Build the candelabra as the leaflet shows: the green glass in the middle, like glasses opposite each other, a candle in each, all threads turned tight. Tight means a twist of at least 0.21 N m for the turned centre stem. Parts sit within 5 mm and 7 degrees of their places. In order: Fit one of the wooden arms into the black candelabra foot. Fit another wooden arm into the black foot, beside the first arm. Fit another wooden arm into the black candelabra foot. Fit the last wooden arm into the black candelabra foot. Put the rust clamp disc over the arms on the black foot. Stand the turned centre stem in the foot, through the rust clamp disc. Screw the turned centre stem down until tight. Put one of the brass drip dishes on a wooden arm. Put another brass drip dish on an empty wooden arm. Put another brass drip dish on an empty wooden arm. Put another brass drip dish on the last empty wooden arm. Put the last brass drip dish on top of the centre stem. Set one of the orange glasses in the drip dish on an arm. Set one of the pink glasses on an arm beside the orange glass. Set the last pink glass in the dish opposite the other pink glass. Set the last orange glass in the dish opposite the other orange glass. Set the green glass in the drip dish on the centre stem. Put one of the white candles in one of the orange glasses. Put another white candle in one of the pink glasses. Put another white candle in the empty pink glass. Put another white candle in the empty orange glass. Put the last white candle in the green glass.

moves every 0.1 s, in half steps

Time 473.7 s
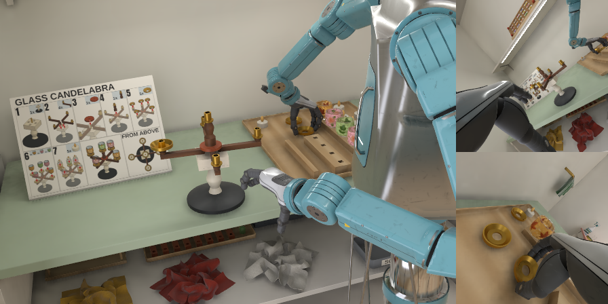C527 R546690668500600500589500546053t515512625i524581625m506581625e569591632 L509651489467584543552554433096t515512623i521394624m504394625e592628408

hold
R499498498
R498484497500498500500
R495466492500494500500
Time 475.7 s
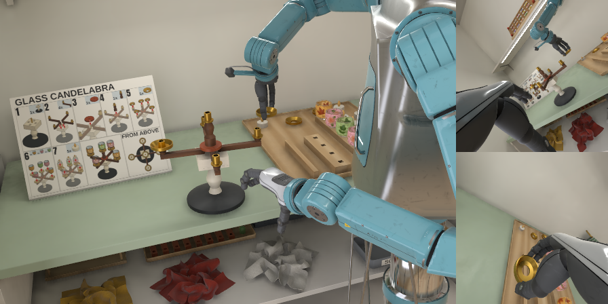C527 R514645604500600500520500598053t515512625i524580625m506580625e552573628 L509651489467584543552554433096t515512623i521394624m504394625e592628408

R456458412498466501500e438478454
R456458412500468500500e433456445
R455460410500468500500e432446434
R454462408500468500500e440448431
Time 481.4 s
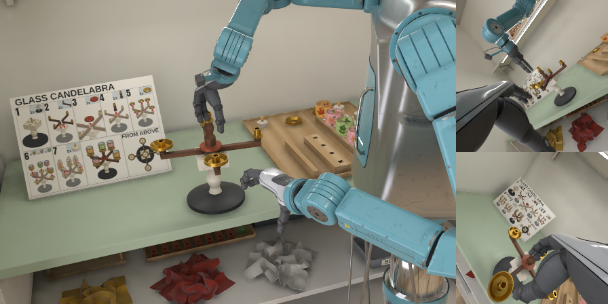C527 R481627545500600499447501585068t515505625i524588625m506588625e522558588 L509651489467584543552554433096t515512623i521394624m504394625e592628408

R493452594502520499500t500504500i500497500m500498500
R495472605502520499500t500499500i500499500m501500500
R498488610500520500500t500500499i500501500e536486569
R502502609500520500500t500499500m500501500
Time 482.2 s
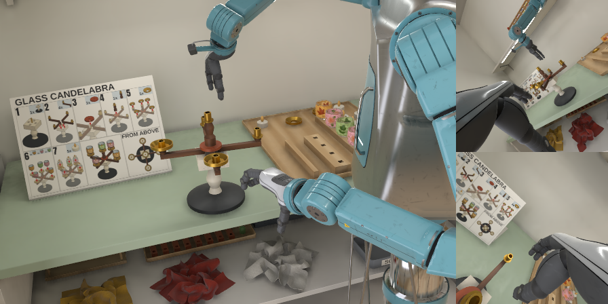C527 R482624594500600499476501597067t515505625i524588625m506588625e539557616 L509651489467584543552554433096t515512623i521394624m504394625e592628408

R521532605501520502500
R524532603501520502500
R528536601502520499500
R532538600502520499500
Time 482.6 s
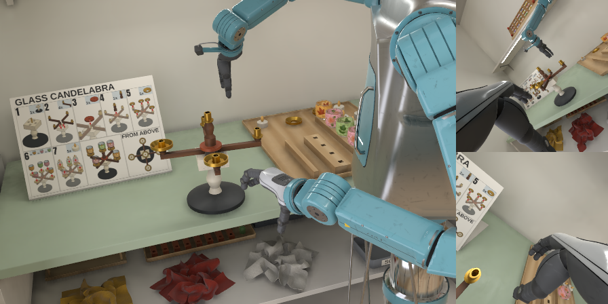C527 R488631616500600499491501600067t515505625i524588625m506588625e549560626 L509651489467584543552554433096t515512623i521394624m504394625e592628408

R536540598500518500500e542512530
R539542596500518500500
R540542593501520502500
R543546591500520500500
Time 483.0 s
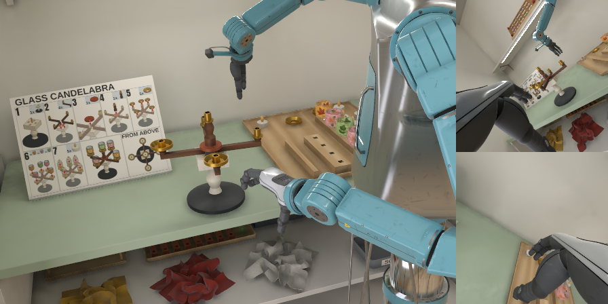C527 R497641637500600499505501600067t515505625i524588625m506588625e558564632 L509651489467584543552554433096t515512623i521394624m504394625e592628408

R545546590500520500500
R548546588502520499500
R550546587503518501500
R553548585501514502500e529514512
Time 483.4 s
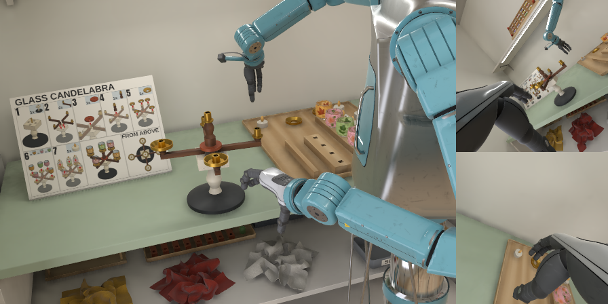C527 R507651656500600500519500598067t515505625i524588625m506588625e566568636 L509651489467584543552554433096t515512623i521394624m504394625e592628408

R557548583500508500500e531512511
R558548582e532514510
R562550579
R564552576
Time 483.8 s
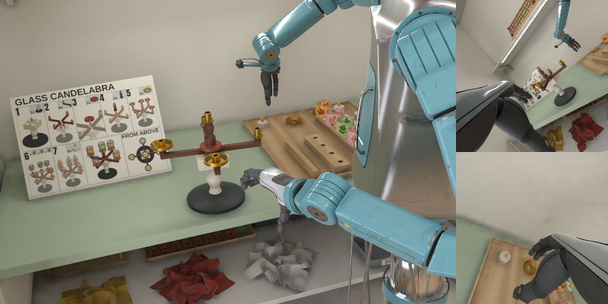C527 R520662674501600499521501598067t515505625i524588625m506588625e573571638 L509651489467584543552554433096t515512623i521394624m504394625e592628408

R563552571
R566552567
R564554561
R555550550
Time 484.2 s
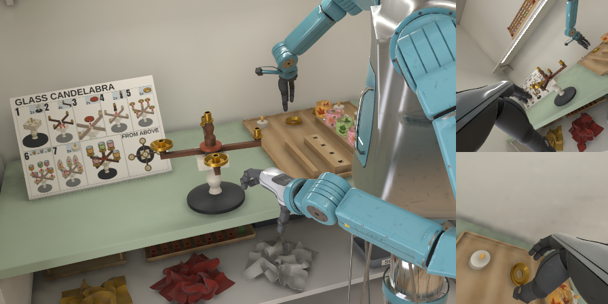C527 R533672686501600499521501598067t515505625i524588625m506588625e577576638 L509651489467584543552554433096t515512623i521394624m504394625e592628408

R537540533
R522526517
R509512506
hold
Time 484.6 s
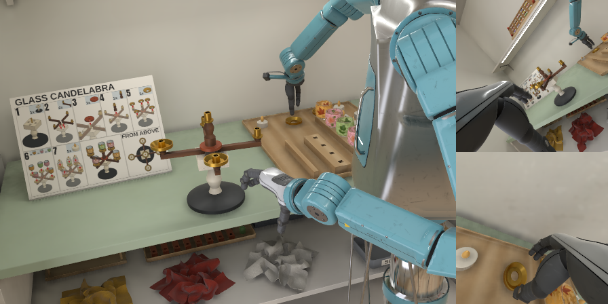C527 R539678691500600499521501598067t515505625i524588625m506588625e577580638 L509651489467584543552554433096t515512623i521394624m504394625e592628408

hold
hold
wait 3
R499512498500502500500
R499526498
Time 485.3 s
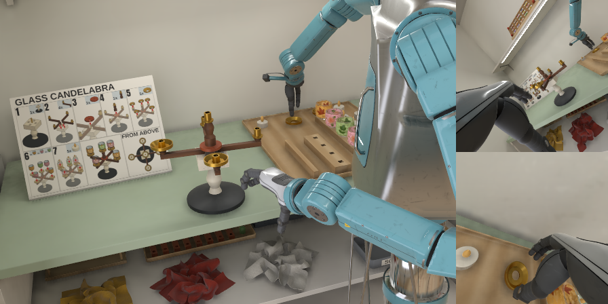C527 R538680691500600499522500598067t515505625i524588625m506588625e576580637 L509651489467584543552554433096t515512623i521394624m504394625e592628408

R499538498
R499544498501500502500
R500538500
R500526500t500501500i500497500m500497500
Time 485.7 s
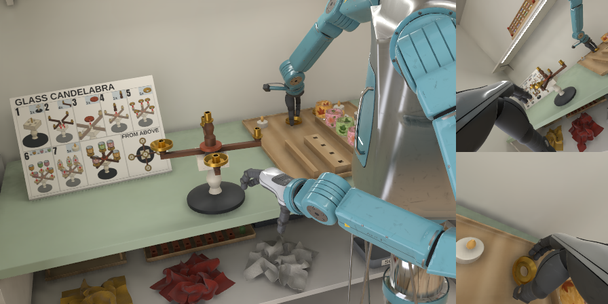C527 R538688691500600500522500598067t515505625i524588625m506588625e572587634 L509651489467584543552554433096t515512623i521394624m504394625e592628408

R500514500t500503500i500494500m500495500
R500506500m500495500
Rt500503500i500495500m500495500
Rt500503500i500495500m500495500
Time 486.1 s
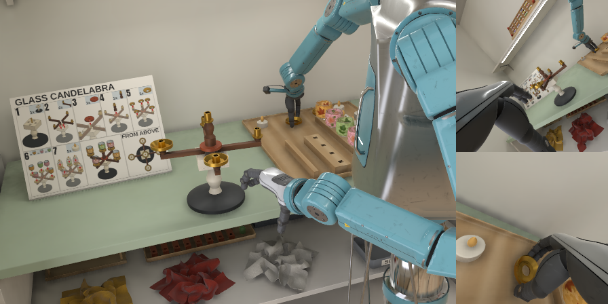C527 R538690691500600500522500598058t515508625i524581625m506581625e571589634 L509651489467584543552554433096t515512623i521394624m504394625e592628408

Rt500503500i500495500m500495500
Rt500504500i500495500m500495500
Rt500501500i500499500m500499500
Rt500506500i500499500m500498500
Rt500507499m500498499
Rt500508499i499497499m500497499
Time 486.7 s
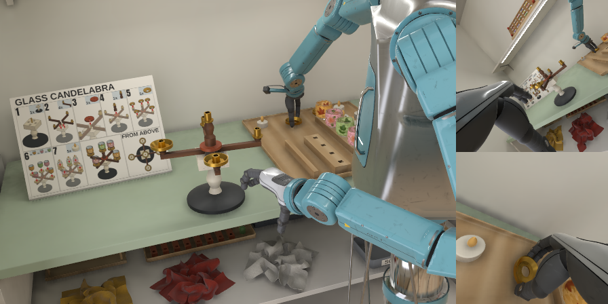C527 R538690691500600500522500598054t515510625i524579625m506579626e571589634 L509651489467584543552554433096t515512623i521394624m504394625e592628408

Ri499495499m500496499
hold
R500498500t501507500i500496500
R500484500
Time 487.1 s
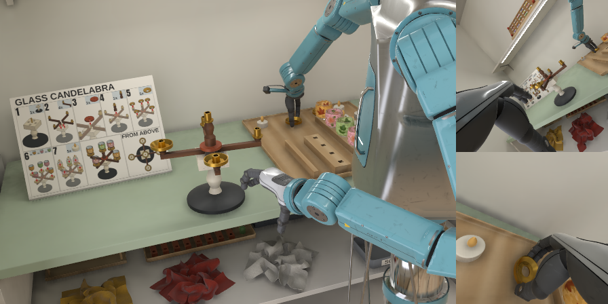C527 R538689691500600500522500598053t515510624i524578625m506579625e571589634 L509651489467584543552554433096t515512623i521394624m504394625e592628408

R495468496500502500500
R477452482500504500500
R457440466500506500500
R444436452500508500500
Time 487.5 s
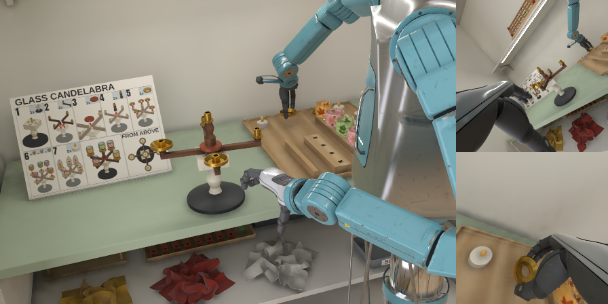C527 R532678686499600500525500597053t515510624i524578625m506578625e574581636 L509651489467584543552554433096t515512623i521394624m504394625e592628408

R438438447500508500500
R438440442499508498500
R438442439499508498500
R439446437500508500500e464476492
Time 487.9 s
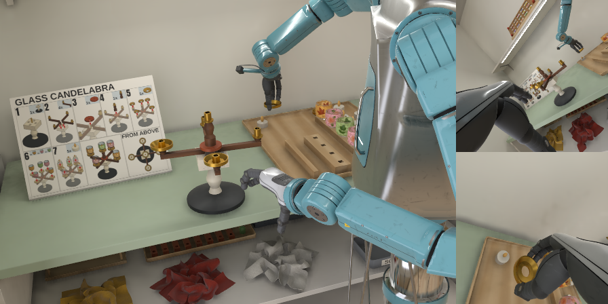C527 R518665673500600500531500595053t515510624i524578625m506578625e570576636 L509651489467584543552554433096t515512623i521394624m504394625e592628408

R438448435500508500500
R439450432500510500500
R439452429498508501500
R441454428498508501500
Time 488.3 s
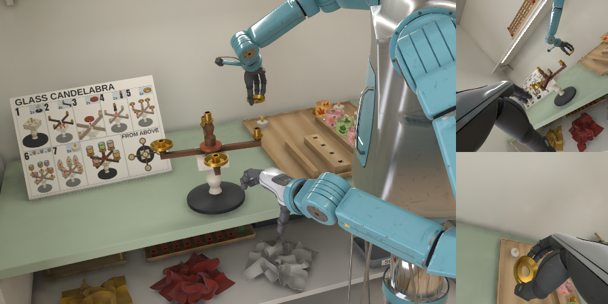C527 R505654658499600500537500593053t515510624i524578625m506578625e562572633 L509651489467584543552554433096t515512623i521394624m504394625e592628408

R443456427499508498500
R441458424499508498500
R442460423500508500500e442486463
R446464421500508500500
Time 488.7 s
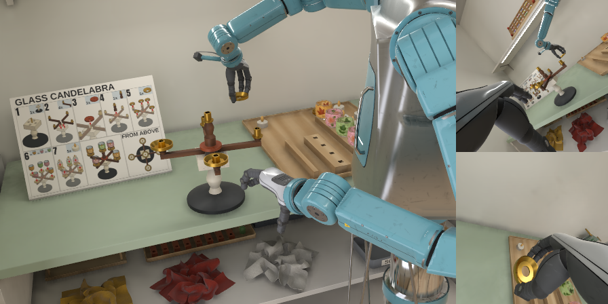C527 R494646644500600500542500591053t515510624i524578625m506578625e550570627 L509651489467584543552554433096t515512623i521394624m504394625e592628408

R447464420500508500500
R448468417500508500500
R449472414500508500500
R449476411500508500500e445496438
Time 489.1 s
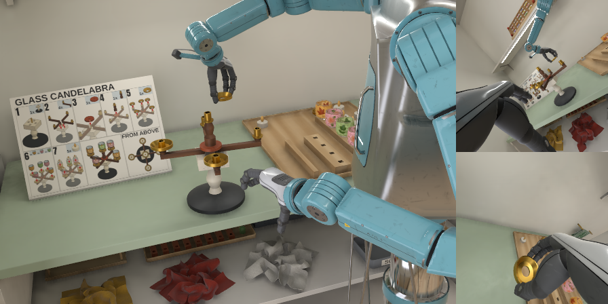C527 R481639623500600500549500587053t515510624i524578625m506578625e538569616 L509651489467584543552554433096t515512623i521394624m504394625e592628408

R453482409500508500500e445498431
R455488410500508500500e450504428
R461498416500508500500e456510426
R473510439
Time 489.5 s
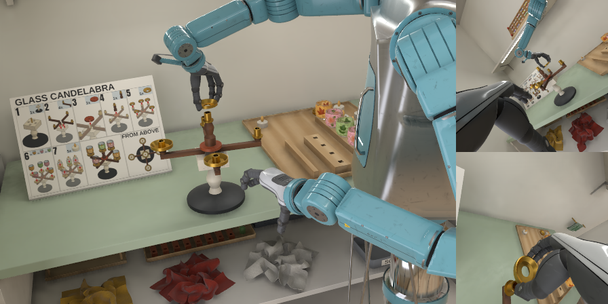C527 R472637604500600501554500584053t515510624i524578625m506578625e527569601 L509651489467584543552554433096t515512623i521394624m504394625e592628408

R486516462498502501500
R495512484
R498504497
hold
hold
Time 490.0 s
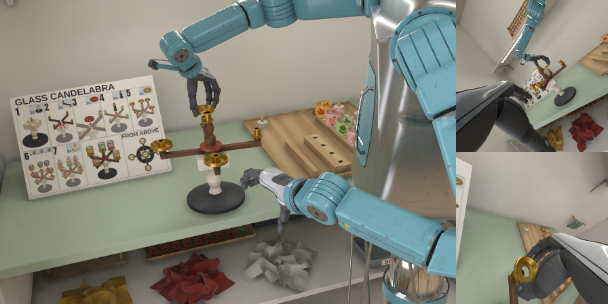C527 R471639601499600500554501584053t515510624i524578625m506578625e525571596 L509651489467584543552554433096t515512623i521394624m504394625e592628408

hold
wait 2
R500502500502500499500
R500508500
R497510499503500501500t499507500
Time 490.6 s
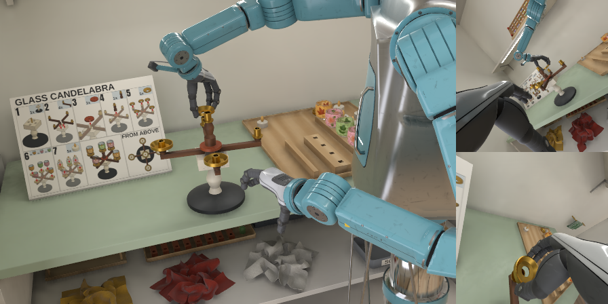C527 R471640601500600501554500584053t515510624i524578625m506578625e525572596 L509651489467584543552554433096t515512623i521394624m504394625e592628408

R497510499
R500510500
R500510500
R500510500
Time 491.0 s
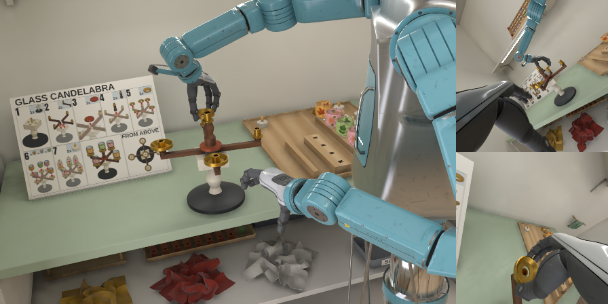C527 R471642601499600501554499584053t514510624i524578625m506578625e525573595 L509651489467584543552554433096t515512623i521394624m504394625e592628408

R500510500
R500510500
R500510500
R500510500
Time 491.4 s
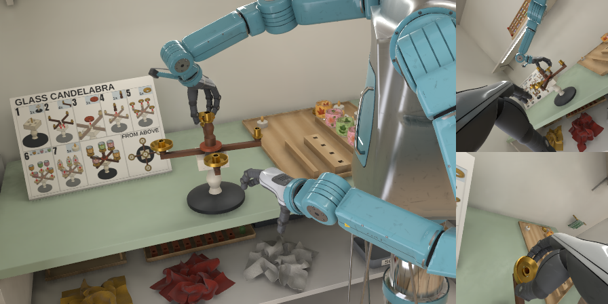C527 R471645601499600501554499584053t514510624i524578625m506578625e524575594 L509651489467584543552554433096t515512623i521394624m504394625e592628408

R500510500t501508500
R500510500
R500510500
R500510500
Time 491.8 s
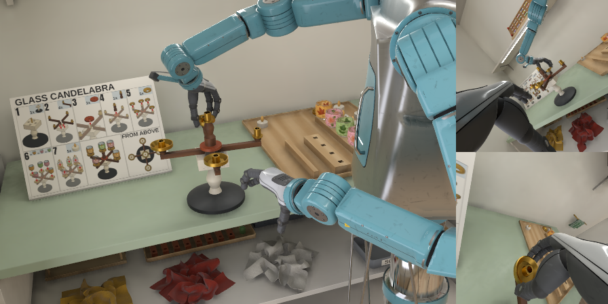C527 R471646601499600501554499584053t515510625i524578625m506578625e524576593 L509651489467584543552554433096t515512623i521394624m504394625e592628408

R500508500
R500504500
R500502500
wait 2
Rt501504500i500498500m500498500
Rt500501500i500499500m500499500
Rt500499500i500501500m500501500
Rt500499500i500502500m500502500
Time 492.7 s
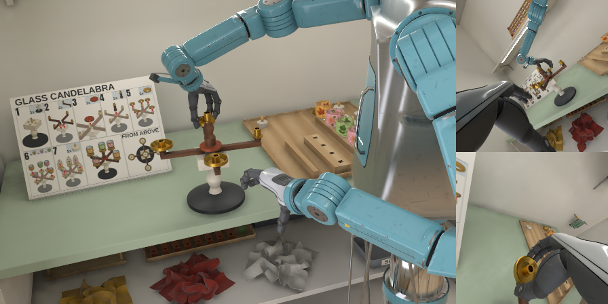C527 R471647601499600501554499584055t515509625i524579625m506579625e524577593 L509651489467584543552554433096t515512623i521394624m504394625e592628408

Rt500498500i500503500m500503500
Rt500497500i500503500m500503500
Rt500495500i500508500m500508500
Rt500497500
